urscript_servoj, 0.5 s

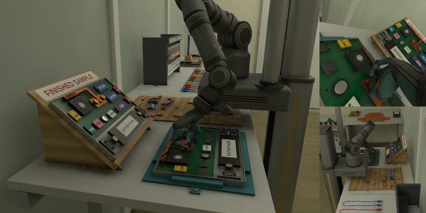R joints -45 56 45 112 79 -62 -40, 183 408 786, -4 2 -100, 97 26 -3, 2, tips 7 27 92, 21 47 92, 6 38 58. Torso joints 556. Base. Camera 91 1098 1124, 22 -93 -30, -97 -23 -1
servoj([-0.7774, 0.9842, 0.7812, 1.9555, 1.3801, -1.0756, -0.6985])
rq_move(247)
set_thumb([0.007, 0.027, 0.092])
set_index([0.021, 0.047, 0.092])
set_middle([0.006, 0.038, 0.058])
set_torso([0.556])
set_base([0.000, 0.000, 0.0000])

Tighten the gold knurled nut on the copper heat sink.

servoj([-0.7789, 0.9866, 0.7798, 1.9544, 1.3797, -1.0761, -0.6960])
rq_move(255)
set_thumb([0.018, 0.035, 0.087])
set_index([0.017, 0.041, 0.088])
